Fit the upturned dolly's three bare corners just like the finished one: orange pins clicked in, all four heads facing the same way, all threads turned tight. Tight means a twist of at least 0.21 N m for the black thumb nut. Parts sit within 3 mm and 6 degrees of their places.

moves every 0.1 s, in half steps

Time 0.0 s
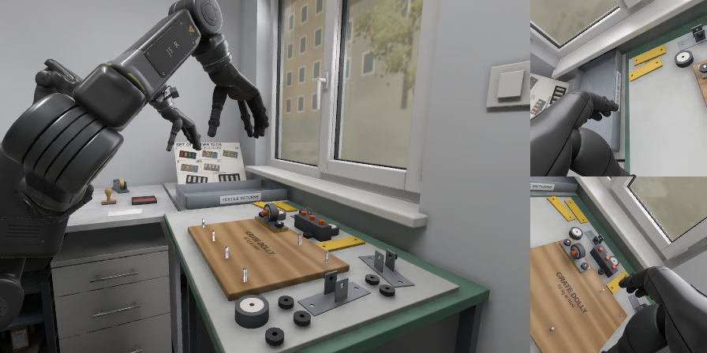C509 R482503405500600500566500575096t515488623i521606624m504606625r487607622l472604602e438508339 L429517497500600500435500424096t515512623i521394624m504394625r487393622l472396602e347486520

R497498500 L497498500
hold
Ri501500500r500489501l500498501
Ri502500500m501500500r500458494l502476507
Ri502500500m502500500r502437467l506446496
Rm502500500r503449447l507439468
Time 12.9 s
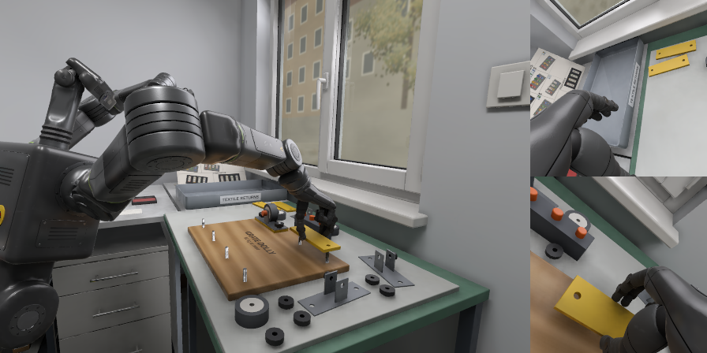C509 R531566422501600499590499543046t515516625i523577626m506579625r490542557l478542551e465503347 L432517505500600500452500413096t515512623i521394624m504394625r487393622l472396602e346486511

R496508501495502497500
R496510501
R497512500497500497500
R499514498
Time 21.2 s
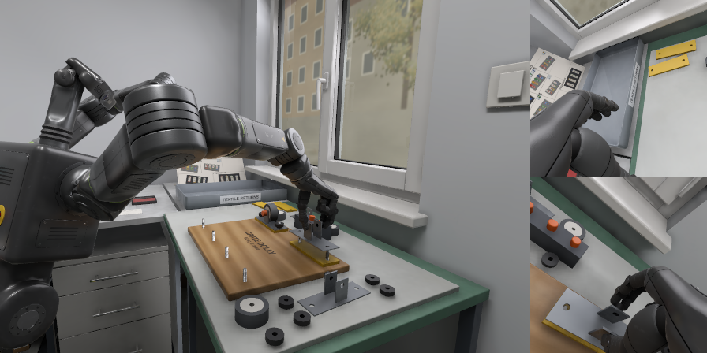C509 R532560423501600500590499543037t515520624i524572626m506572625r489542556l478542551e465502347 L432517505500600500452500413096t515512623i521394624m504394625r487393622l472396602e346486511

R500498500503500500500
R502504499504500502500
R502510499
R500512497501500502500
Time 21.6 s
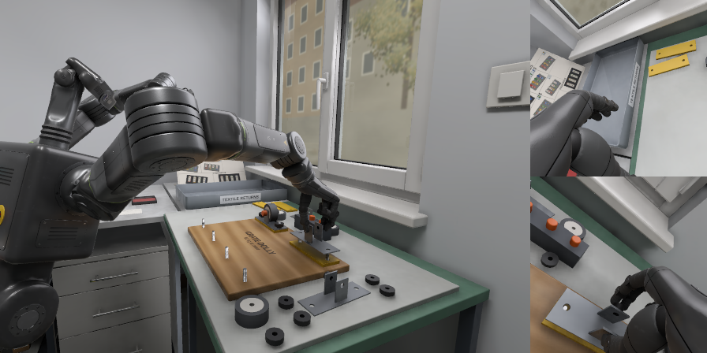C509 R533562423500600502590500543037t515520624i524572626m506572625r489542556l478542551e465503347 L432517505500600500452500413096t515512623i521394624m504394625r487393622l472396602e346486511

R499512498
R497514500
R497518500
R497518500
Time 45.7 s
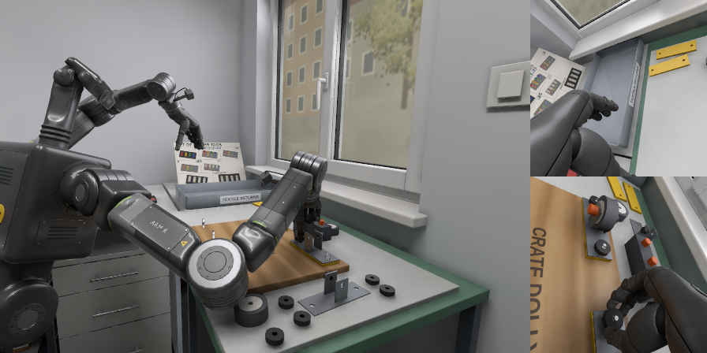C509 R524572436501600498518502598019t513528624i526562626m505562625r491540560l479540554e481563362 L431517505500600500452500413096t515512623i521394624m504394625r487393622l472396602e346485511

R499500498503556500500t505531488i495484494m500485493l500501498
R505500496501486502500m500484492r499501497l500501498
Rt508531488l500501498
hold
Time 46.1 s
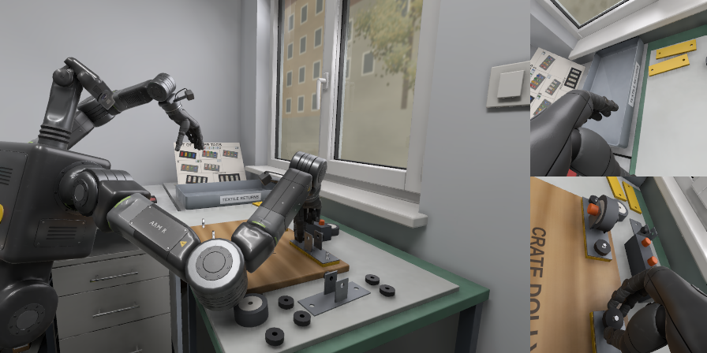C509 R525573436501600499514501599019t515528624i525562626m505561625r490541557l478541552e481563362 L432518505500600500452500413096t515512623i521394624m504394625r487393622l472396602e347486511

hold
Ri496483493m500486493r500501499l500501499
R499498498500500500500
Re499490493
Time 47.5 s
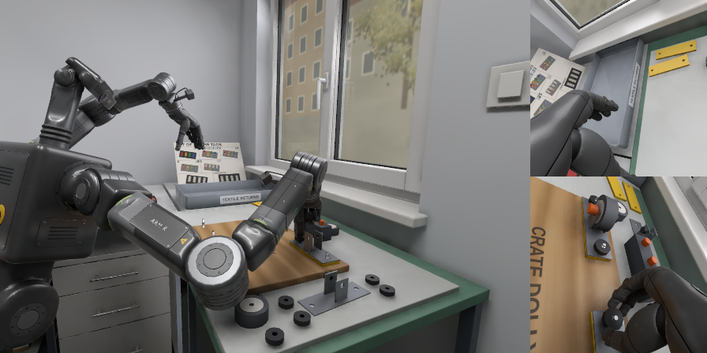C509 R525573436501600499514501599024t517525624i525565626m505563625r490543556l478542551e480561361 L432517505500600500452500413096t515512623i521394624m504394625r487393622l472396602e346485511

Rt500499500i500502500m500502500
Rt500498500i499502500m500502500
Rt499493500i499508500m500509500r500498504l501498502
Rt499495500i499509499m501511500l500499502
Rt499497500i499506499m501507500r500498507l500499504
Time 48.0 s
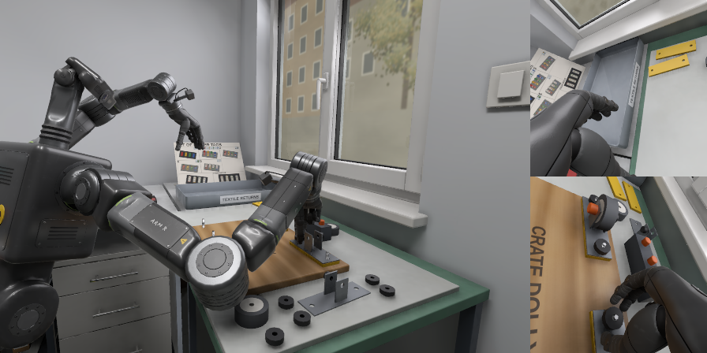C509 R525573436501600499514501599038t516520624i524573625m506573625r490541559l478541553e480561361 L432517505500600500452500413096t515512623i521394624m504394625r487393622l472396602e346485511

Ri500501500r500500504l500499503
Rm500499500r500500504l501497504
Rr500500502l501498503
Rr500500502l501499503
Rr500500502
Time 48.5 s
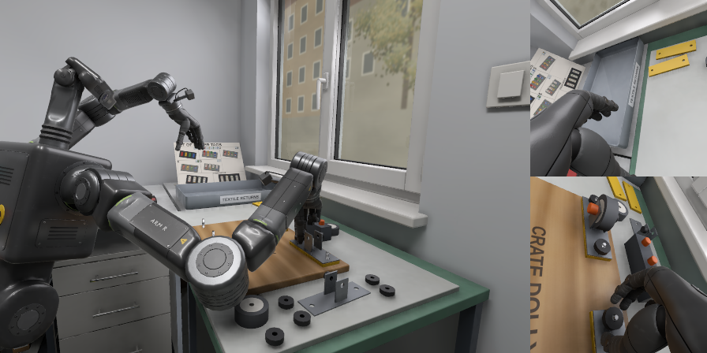C509 R525573436501600499514501599038t515520624i524573626m506573625r490541564l479538558e480561361 L432517505500600500452500413096t515512623i521394624m504394625r487393622l472396602e346485511

hold
Rr500499501l500501501e500492494
Re500480487
Re498472483
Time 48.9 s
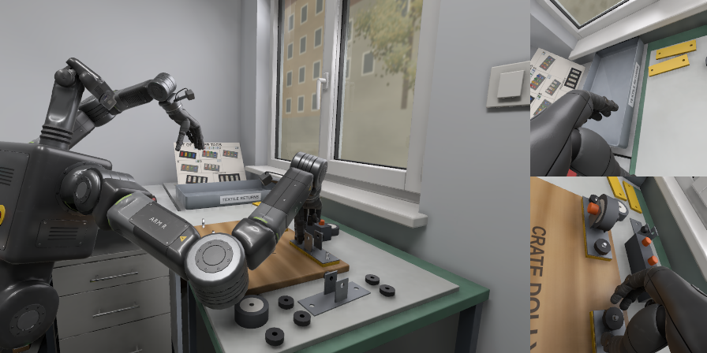C509 R525573436501600498514501599038t515520624i524573626m506573625r490540566l479539559e480559359 L432517505500600500452500413096t515512623i521394624m504394625r487393622l472396602e346486511

Re498470483
Re498470483
Re498472486 L497498500
Re498476489
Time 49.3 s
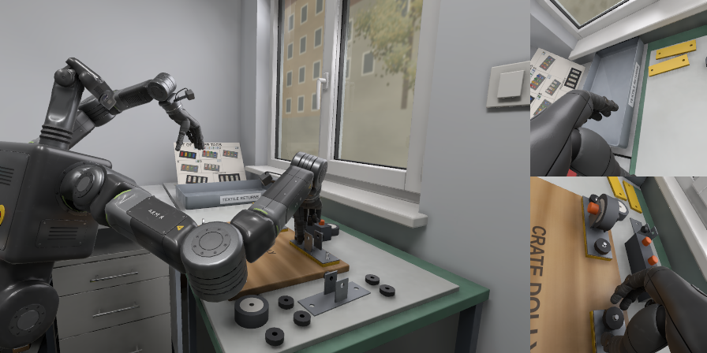C509 R525573436501600498514501599038t515520624i524573626m506573625r490540566l479539559e480553356 L432517505500600500452500413096t515512623i521394624m504394625r487393622l472396602e346486511

Re499474490
R496498498
hold
hold
hold
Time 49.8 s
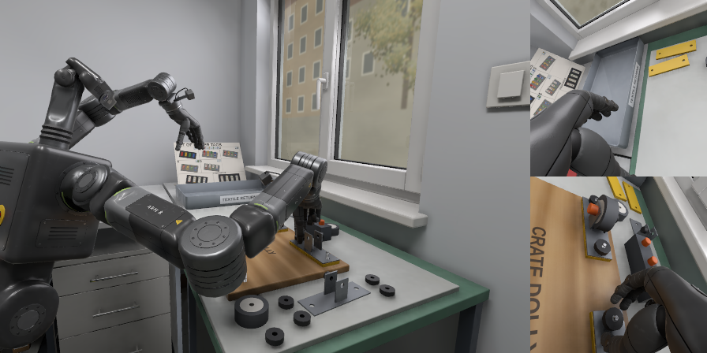C509 R525573436501600499514501599038t515520624i524573626m506573625r490540566l479539559e480550355 L432517505500600500452500413096t515512623i521394624m504394625r487393622l472396602e346486511

R497498500501492502500t500504500i500496500m500497500
R497498500504486502500t500509500i500490500m500491500
R497496500503488500500t500512500i500488500m500488500
Rt500505499i499497499m500498499
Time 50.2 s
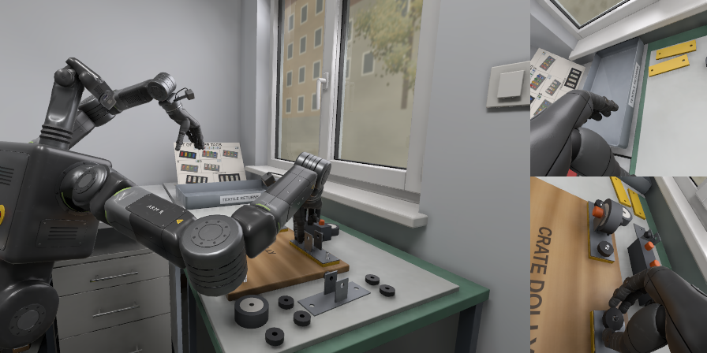C509 R525573436500600500508500600024t516526625i524565626m506565625r490540566l479539559e480550355 L432517505500600500452500413096t515512623i521394624m504394625r487393622l472396602e346486511

Rt501515495i498495497m500496497r500500498l500500498
R497498500t502528489i498489495m500490494r500500497
Rt503534486i498485495m499486494l501500497
R498496501500504500500t503532487i498485495r500500497
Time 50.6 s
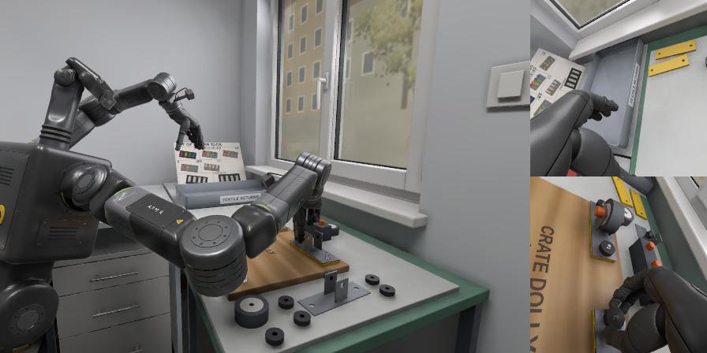C509 R524573436500600500507500600021t516529624i524564624m506565624r490540563l479539557e480550355 L432517505500600500452500413096t515512623i521394624m504394625r487393622l472396602e346486511

R498496501500524500500t503533486i498483495m499485494r500500497l501501498e494498490
R498496501500546500500l500500498
R498496501500558500500r500500497l500500498
R500496500502560499500t506533486l500500498
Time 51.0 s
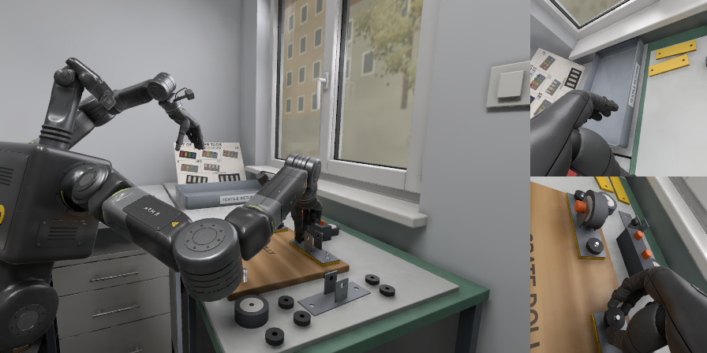C509 R524573436500600499532501595019t512529624i525562625m505564624r490540560l479540554e478551353 L432517505500600500452500413096t515512623i521394624m504394625r487393622l472396602e346486511

R500496500502562499500
R500496500500562500500r500501498l500501498
R500496500500562500500
R500496500500558500500t509533485i496485494
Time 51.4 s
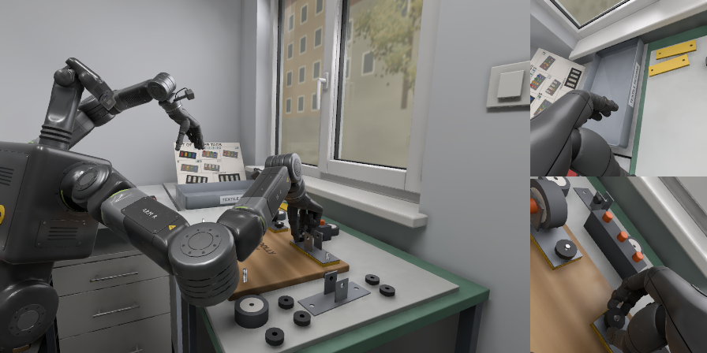C509 R524573436499600500569501572019t511529624i525562625m505564624r490541558l479541552e477552352 L432517505500600500452500413096t515512623i521394624m504394625r487393622l472396602e346486511

R502496499500538497500r499501499l500501499
hold
Rt511534485
R502496499500502500500i496485494r500501499
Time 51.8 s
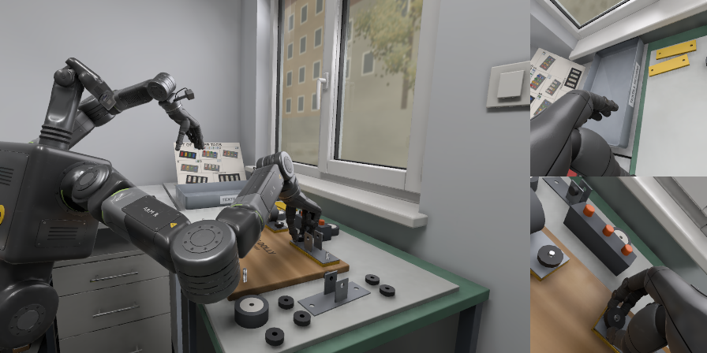C509 R524573436500600500579500561019t511529623i525562625m505564624r490541557l478542551e478551352 L432517505500600500452500413096t515512623i521394624m504394625r487393622l472396602e346486511

R502496499500506500500
R502496499500530500500
R502496499500556500500
R502496499500570500500
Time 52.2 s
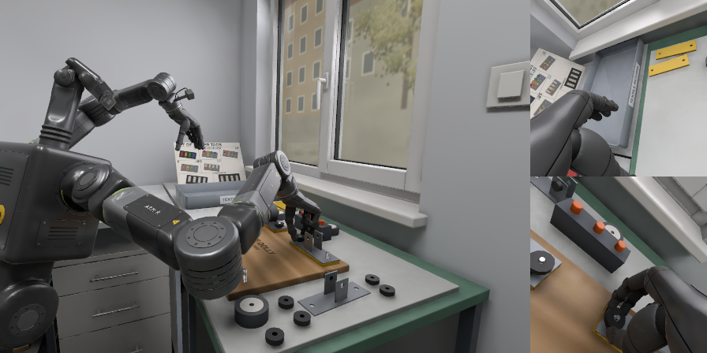C509 R524573436499600500589501545019t512529623i525563625m505564624r490542556l478542551e479549354 L432517505500600500452500413096t515512623i521394624m504394625r487393622l472396602e346486511

R500496497499572498500t512534485r500501499
R500496497499572498500
R502496496499570498500
R500494497500546500500t515534485i496483493
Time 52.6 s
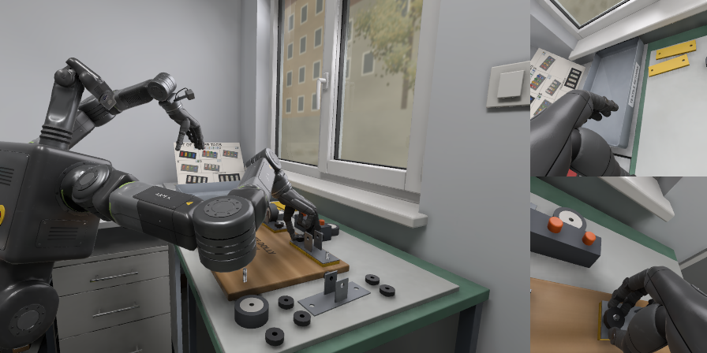C509 R524573436500600500600500498018t510530623i525563625m505563624r490543556l478542551e484541360 L432517505500600500452500413096t515512623i521394624m504394625r487393622l472396602e346486511

hold
R499494498500506500500t517534485
hold
hold
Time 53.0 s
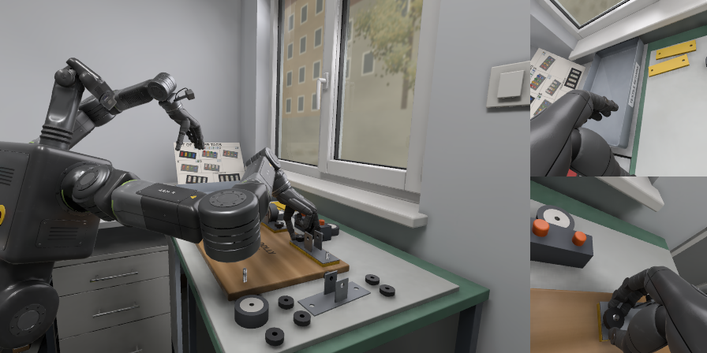C509 R524573436499600500600500490018t509530623i525563625m505563624r490543556l478542551e485540362 L432517505500600500452500413096t515512623i521394624m504394625r487393622l472396602e346486511

R500496500t514527490i497487495m500490496
Rt505509498i499496499m500497499
Rt500499500i500501500m500501500
R499496498i500502500m500501500
Rt501499500i500502500m500502500
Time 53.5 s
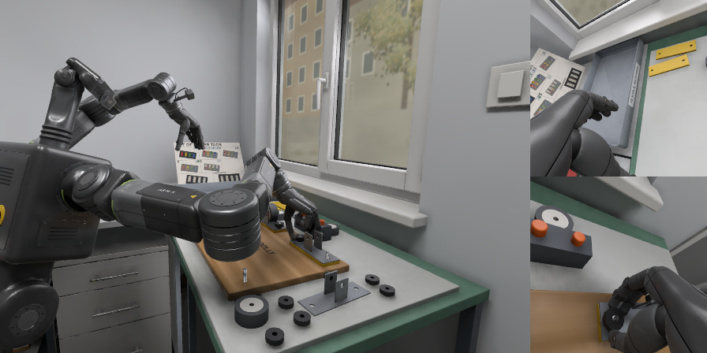C509 R525573435500600500599500490023t508527623i525565625m505564624r490543556l478542551e485539362 L432517505500600500452500413096t515512623i521394624m504394625r487393622l472396602e346486511

Rt501499500i500503500m500503500
Rt502494500i500506500m500506500r500499501l500499501
Rt505492501i500507501m500507501r500499502l501498503
Rt506494501i499505501m501505501r500498506l501498505
Rt504498501r500499504
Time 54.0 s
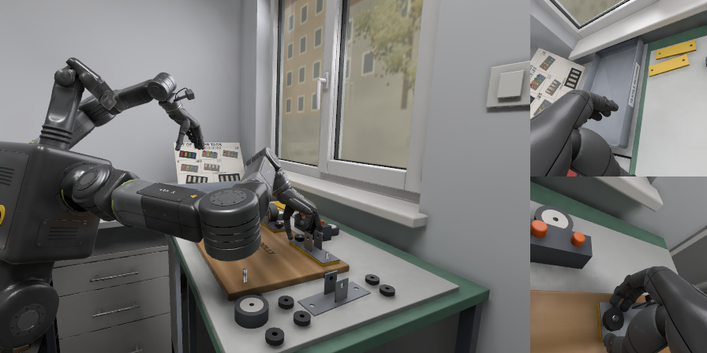C509 R525573436500600500599500489037t512520624i524571625m505572625r490541558l479540554e485539362 L432517505500600500452500413096t515512623i521394624m504394625r487393622l472396602e346486511

Rt502501500i499501500
Rr500498503l500500502
Rt501501500m500501500r500498503
Rr500499503l500500502
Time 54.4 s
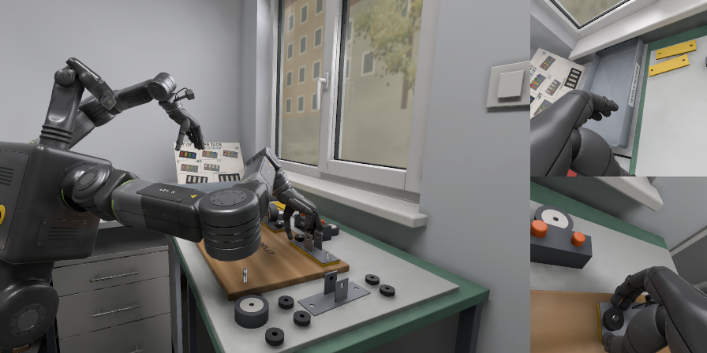C509 R525573436499600500599500489037t515521624i524572625m506573625r490539564l479539558e485539362 L432517505500600500452500413096t515512623i521394624m504394625r487393622l472396602e346486511

Rr500500502l500500502
R497494500
R497480500r500501501
R493462501502496499500r500501501
R477444510502482499500
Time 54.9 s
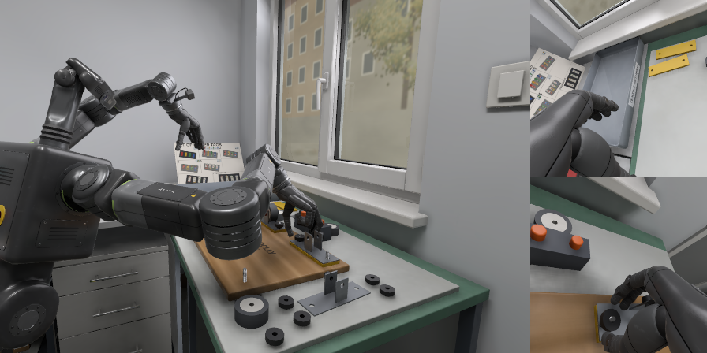C509 R524569436500600500600500490037t515521624i524572625m506573625r490540565l478539559e485539362 L432517505500600500452500413096t515512623i521394624m504394625r487393622l472396602e346486511

R456434519500466500500
R435422529500452500500
R421416537500442500500
R409420541500438500500
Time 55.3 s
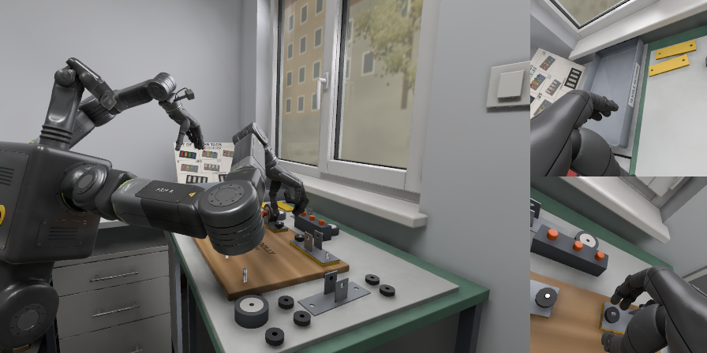C509 R513555442500600500598500521037t515521624i524572625m506573625r490540566l478539559e486537363 L432517505500600500452500413096t515512623i521394624m504394625r487393622l472396602e346486511

R399428545500436500500
R391448549500438500500
R387466553500438500500
R384484555501438502500
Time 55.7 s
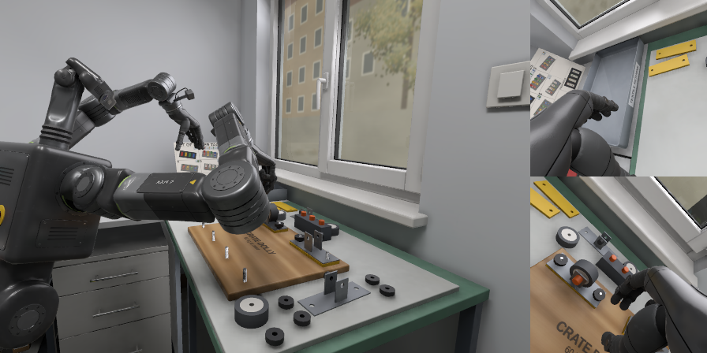C509 R492544452501600500579500562037t515521624i524572625m506573625r490540566l478539559e487529367 L432517505500600500452500413096t515512623i521394624m504394625r487393622l472396602e346486511

R383492554500438503500e508466528
R380498553500436503500
R380500556500436503500
R380498556501436502500
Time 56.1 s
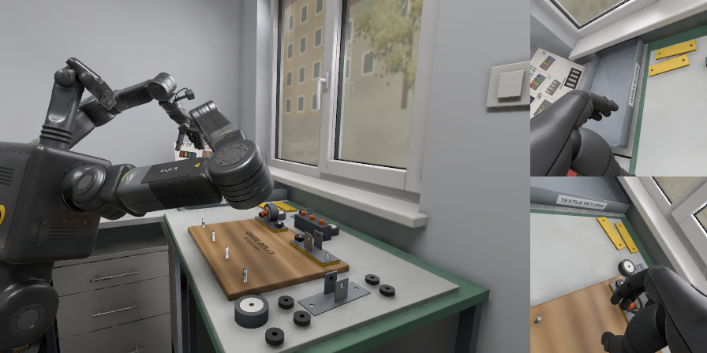C509 R468543464501600499543500590037t515521624i524572625m506573625r490540566l478539559e489519374 L432517505500600500452500413096t515512623i521394624m504394625r487393622l472396602e346486511

R383498554501438502500
R388500551503442503500e501456562
R399500548501448504500e501462565
R421500537500460503500e499470557
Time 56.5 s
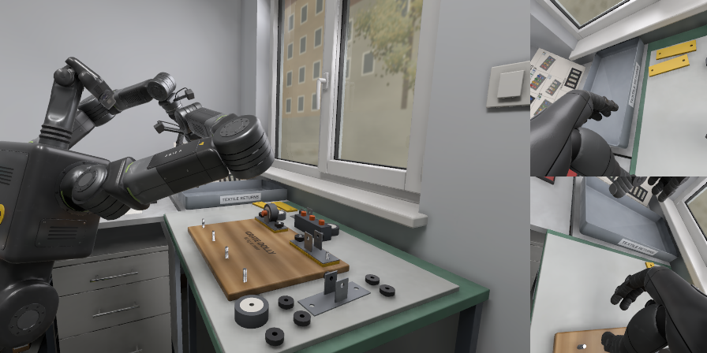C509 R445543475501600500503500600037t515521624i524572625m506573625r490540566l478539559e489509387 L432517505500600500452500413096t515512623i521394624m504394625r487393622l472396602e346485510

R446498526501472502500
R469498513501484502500
hold
hold
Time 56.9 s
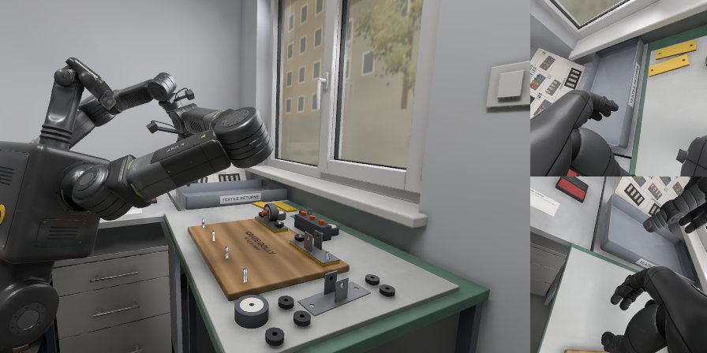C509 R438543478500600500489500599037t515521624i524572625m506573625r490540566l478539559e488505392 L432517505500600500452500413096t515512623i521394624m504394625r487393622l472396602e346485510

hold
hold
hold
R498498501
hold
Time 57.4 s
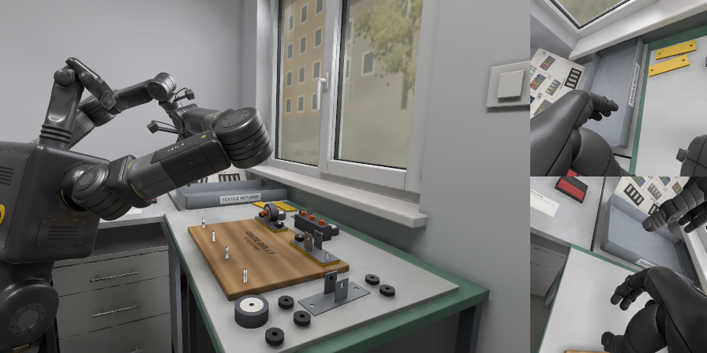C509 R438543478500600500489500599037t515521624i524572625m506573625r490540566l478539559e488506392 L432517505500600500452500413096t515512623i521394624m504394625r487393622l472396602e346485510

hold
R497498500
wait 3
Li501500500r500508501l500501501
Li502500500m501500500r500538496l502520507
Li502500500m502500500r502563471l505552498
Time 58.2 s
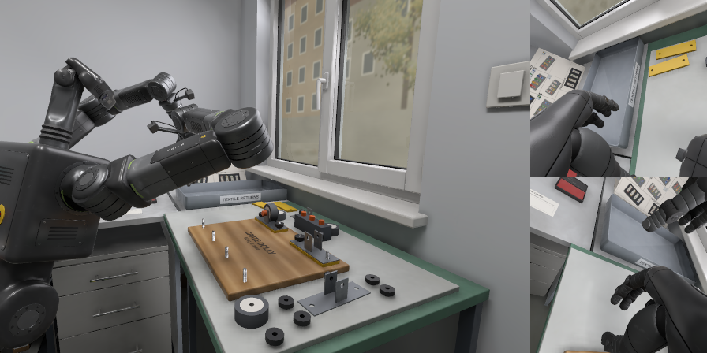C509 R438543478500600500489500599037t515521624i524572625m506573625r490540566l478539559e488506393 L432517505500600500452500413096t515512623i522395624m505394625r487419621l473408608e346485510

Lr502554450l507562471
Lr502527451l505541452
Lr501505473
Ll501500485
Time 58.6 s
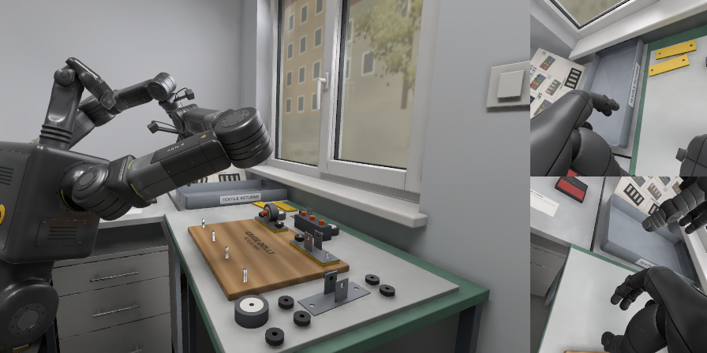C509 R438543478500600500489500599037t515521624i524572625m506573625r490540566l478539559e488506393 L432517505500600500452500413096t515512623i523394624m506394625r490460568l478461563e346485510

Lr500499497l501500498
R496494498e497492497 L496494498l500500498
R496482498e488468486 L496482495l500500498e507504505
R495468497502500499500e480442477 L495466494502500499500l500500498e511500506
